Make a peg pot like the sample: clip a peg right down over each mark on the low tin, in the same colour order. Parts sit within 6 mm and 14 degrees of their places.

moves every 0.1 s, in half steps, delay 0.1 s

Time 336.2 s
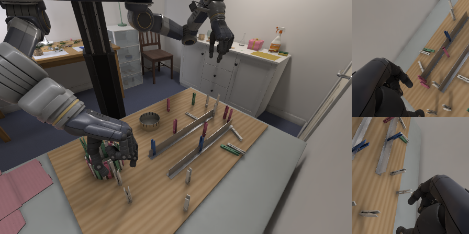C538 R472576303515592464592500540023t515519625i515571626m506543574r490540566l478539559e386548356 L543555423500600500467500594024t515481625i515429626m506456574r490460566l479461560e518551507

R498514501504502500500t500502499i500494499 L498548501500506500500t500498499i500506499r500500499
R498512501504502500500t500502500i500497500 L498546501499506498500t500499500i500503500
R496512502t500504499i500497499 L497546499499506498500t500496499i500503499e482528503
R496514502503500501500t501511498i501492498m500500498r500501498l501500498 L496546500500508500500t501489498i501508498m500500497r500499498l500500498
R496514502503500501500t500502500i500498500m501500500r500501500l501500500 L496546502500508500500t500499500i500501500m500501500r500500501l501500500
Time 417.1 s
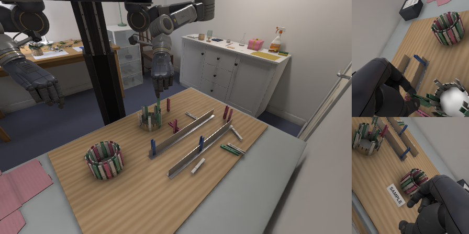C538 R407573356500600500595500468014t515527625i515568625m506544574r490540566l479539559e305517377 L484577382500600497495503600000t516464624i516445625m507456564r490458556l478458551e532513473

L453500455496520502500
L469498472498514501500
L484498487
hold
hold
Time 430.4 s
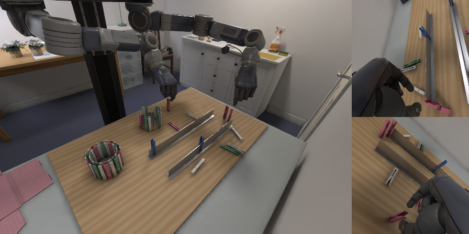C538 R494596410500600500571500430012t515528625i515566625m506544574r490540566l479539559e420528375 L564586392501600500532500595011t515472624i515434625m507456574r490460566l479460559e532531479

R496504502t500506500i500495500
Rt500506500i501495500
Rt500506500i501494500
Rt501504498i501496498
Rt501511496i501489496m500500498r500500498l500500498
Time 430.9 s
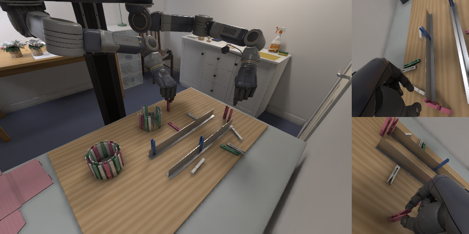C538 R494598410500600500571500430001t515536625i516560626m506544574r490540566l479539559e420529375 L564586392501600500532500595011t515472624i515434625m507456574r490460566l479460559e532532479

R498492501t502518493i503483493m500500497r500500497l501500497
R498480501t502519492i503482493m500500497r500500497
R498462501499498498500t502519493m500500497r500500497l501501497
R496442502499496498500m500500497r500500497
R486432493499492498500t502516494i503482493m500500497r500500497l500500498e481462480
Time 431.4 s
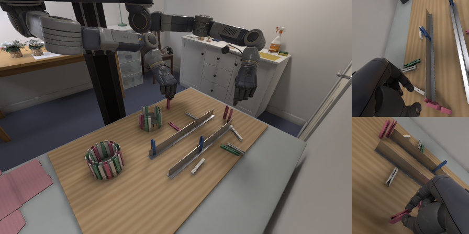C538 R494592410500600500572500430000t515539624i516558625m506544570r490540562l479540556e419525374 L564586392500600500532500595011t515472624i515434625m507456574r490460566l479460559e532532479

R470432480499488498500m500500497r500500497l500500498e467458468
R449444463497486499500e445462452
R429460445499486498500m500500497r500501497l500501498e419476437
R417474437498486496500e403482435
R414488436498486496500m500500497l500501498e395488442
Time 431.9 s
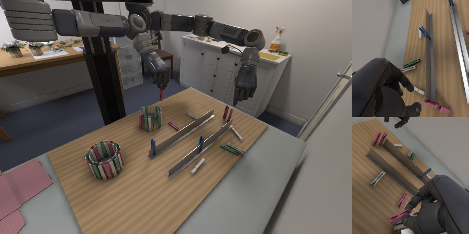C538 R484578402502600499578498438000t515539624i516558625m506544567r490540558l479540553e406517363 L564586392500600500532500595011t515472624i515434625m507456574r490460566l479460559e532531479

R425496445497486499500m500500497r499501499l500501499e402498454
R441500458497490499500e419500469
R463500474500494500500e447496483
R485500489i503483493r500502499e481500495
hold
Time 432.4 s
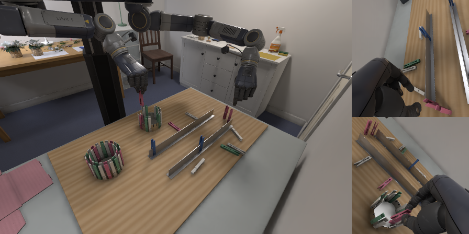C538 R467577388504600498585495447000t515539624i516558625m507545563r490541556l478542551e383515353 L564586392501600500532500595011t515472624i515434625m507456574r490460566l479460559e532531479

hold
hold
hold
hold
R494498501
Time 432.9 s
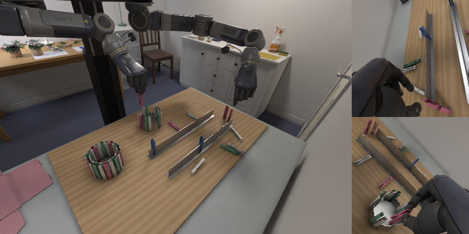C538 R467577388504600498585495447000t515539624i516558625m507545563r490543556l478542551e382516352 L564586392500600500532500595011t515472624i515434625m507456574r490460566l479460559e532531479

hold
hold
hold
R494504501497494497500 L497518503
R491512499496490495500 L495536504501500502500
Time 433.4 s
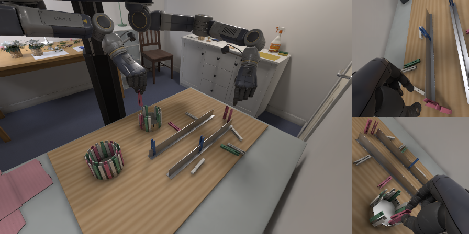C538 R466577388505600497585494448000t515539624i516558625m507545563r490543556l478542551e381516352 L564587392501600500532500595011t515472624i515434625m507456574r490460566l479460559e532532479

R493532499496492495500 L495544504
R496552500499498498500e504530498 L496544502t500497500i500504500
R497558503500504500500e513532501 L498534501i501505500
R500552504500506500500e516534502 L498520501t500497500i501505500
R500548504500506500500e516534502 Lt500497500i501505500
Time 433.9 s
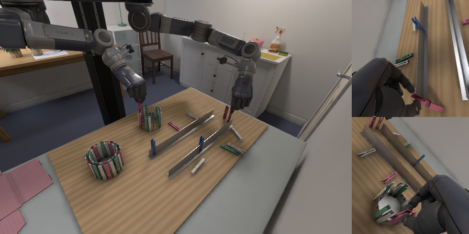C538 R466589388506600495586492450000t515539624i516558625m507545563r490543556l478542551e381522352 L564597392499600500532500595007t515469624i516438625m507456575r490460566l479460559e532538478

R497542503499508498500e515530505 L496498502i500505500e500500496
R497532503499506498500 L496498502t500497500i500505500e502496495
R499520503500504500500t502512496i502487495 Lt500501500i500501499
R498512501t501504499i501496499 Lt500494498i501507497m500500499r500500499l500500499
Rt500499500i500501500 L496496502t501486496i502513495m500500497r500500497l500500497
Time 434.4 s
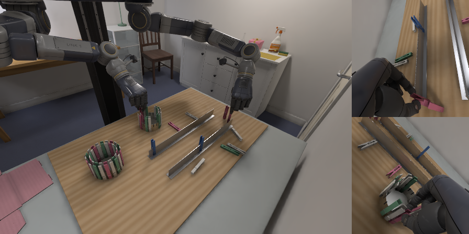C538 R466597388506600495583492445000t515537624i516558625m507545563r490543556l478542551e385529352 L564598392500600500532500595003t515468624i516443625m507456574r490460566l479460559e532537478

Rt500499500i500502500 L496486502t502482494i503516494
Rt500498499i499502499 L498470501m500500497r500500497l501499497
Rt500497500i499503500 L498450501500496500500t502484494i503516493m500500497r500500497
R496496502t500490500i499508500m500501504r500498504l501498502 L494434501500490500500t502485495m500500497l501499498
R496482502t500492500i499506500m500499504l501498505 L480430498500484500500m500500497r500499497l500500498e499460522
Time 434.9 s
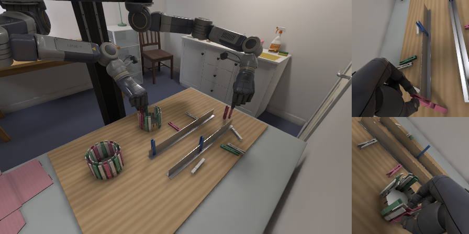C538 R466598388506600495583492445007t515532624i515564625m507545564r490542557l478541552e385529352 L564588392500600500529500596000t515464623i517446625m507456569r490460561l479459555e532533480

R496466500i500503500m500499508r500498507l500499504 L463434494498480501500e497456529
R484452494500496500500t500498500m500500505r500500504l500499503e494488501 L441450488497476499500i502515494m500500497r500499497l500500498e494456533
R468442485500490500500m500501504r500500503l500500502e451458488 L419466484498474501500e490458533
R449440472503484501500m500500502r500500502e416442486 L404480480498474501500t503485495m500500497r500499498l500499498e491454525
R432446463503480501500m499500502r500500502l500500502e389446490 L399492478498472501500e491446510
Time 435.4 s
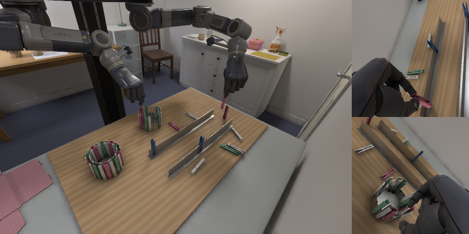C538 R460585385506600496587493451015t515526624i515568625m507544571r490541564l478539557e374520350 L547577388500600499507501600000t515464623i516446625m507456565r490459557l478459552e530520489

R422452459501476502500m499500502r500500502e370454501 L395498477498472501500m500499498r500499499
R418454456502474504500m500500502l500500502e362454517 L396498479498474501500e497446482
R416454455502474504500l501500501e361460531 L396500479498474501500e502476473
R416454455502474504500l501500501e363494541 L396500479498472501500e510508463
R418456455502474504500e373534543 L397496478498472501500e514520446
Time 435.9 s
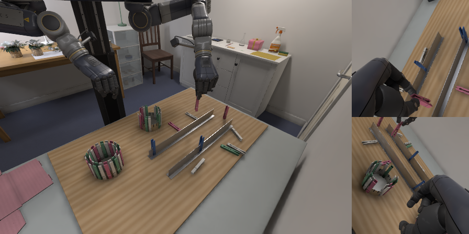C538 R440573374504600498595495471014t515526624i515568625m506544574r490541566l479539559e344510353 L521577383501600498484502599000t515464623i516446625m507455564r490458556l478458551e529509487

R417458453502474504500e390554547 L399498478498472501500e513514429
R415456453502472504500 L398498476498472501500e513526412
R416456455502472504500 L401498477497472499500e508530395
R422458459502474504500 L407498481497474499500e494514383
R429464465500476504500 L414498482500476500500e486502384
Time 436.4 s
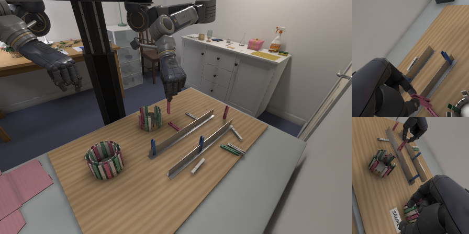C538 R417561361502600500600498495014t515526624i515568625m507544574r490541566l479539559e315519367 L493576376502600496460504591000t515464623i516446625m507455564r490458556l478458551e532515466

R445474473500482504500 L435500486500482500500e479502405
R464482481501488502500 L457500492500488500500e482498436
R482490493501494502500 L478500499
L494498502500498500500
L502498504
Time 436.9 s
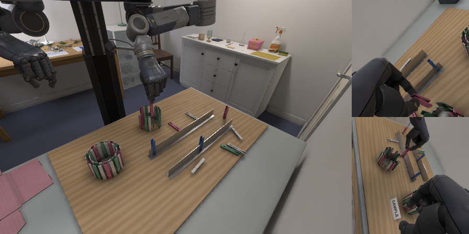C538 R406555355501600500600499507014t515526624i515568625m507544574r490541566l479539559e309523373 L480576373503600496449505586000t515464623i516446625m507455564r490458556l478458551e528515445

hold
hold
hold
R501500502 L501500502
R503500503
L502500504
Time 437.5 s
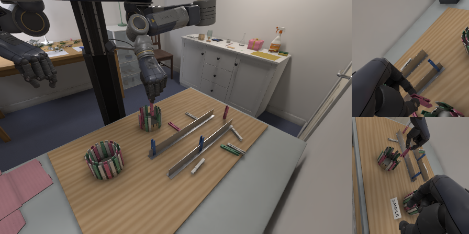C538 R407556355500600500600500507014t515526624i515568625m507544574r490541566l479539559e309523372 L480576373503600496449505586000t515464623i516446625m507455564r490458556l478458551e528515445

hold
L501500502
hold
L501502502499500503500
L506506504500500504500
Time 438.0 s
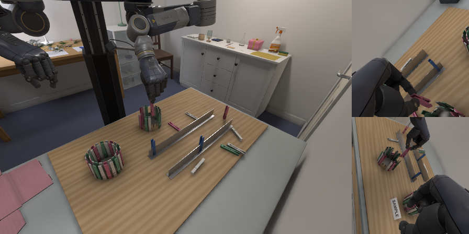C538 R407556356500600500600500507014t515526624i515568625m507544574r490541566l479539559e309523372 L481577373502600496449504586000t515464623i516446625m507455564r490458556l478458551e529515446

L506520504502500504500
L503542503
L501556502
L498556501500502500500e502530495
L498550501e503524497
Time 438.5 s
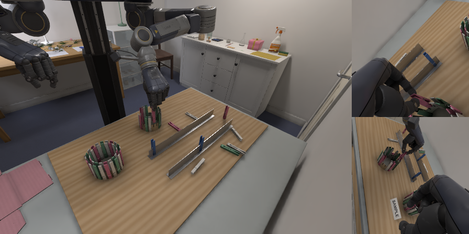C538 R407556356500600500600500507014t515526624i515568625m507544574r490541566l479539559e309523372 L482588373500600497449503586000t515464623i516446625m507455564r490458556l478458551e529522446

L499546503500502500500e500526496
L499538503
L499526503
L499516503t501493498i501507498
Lt500499500i500501500
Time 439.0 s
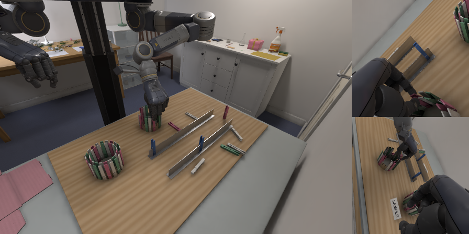C538 R407556356500600500600500507014t515526624i515568625m507544574r490541566l479539559e309523372 L481597373500600497450503587000t515464623i516445625m507455564r490458556l478458551e529528445

L499504503t500501500i500499500
L501504502t500502500i500499499
Lt501503499i500498499
Lt500507500i499491500m500500502r500501502l500501501
L499490503t500508500i499491500m500503504l500501504
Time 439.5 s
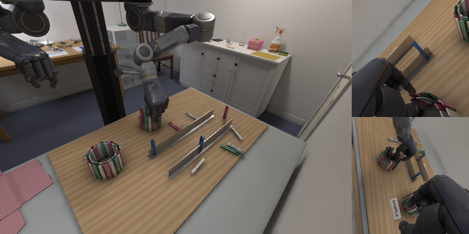C538 R407556356500600500600500507014t515526624i515568625m507544574r490541566l479539559e309523372 L482598373500600497450503587008t515470623i516440625m507455564r490458557l478459552e529528445

L499474503t500504501m500501504r500501506l500501503
L509460505m500502505r500501504l501501505
L524454510500502500500m500502504l501501504e509460531
L544460516500504500500m500501504r500500502l501501504e512462554
L565474525500504500500r500500502l500500502e516470580
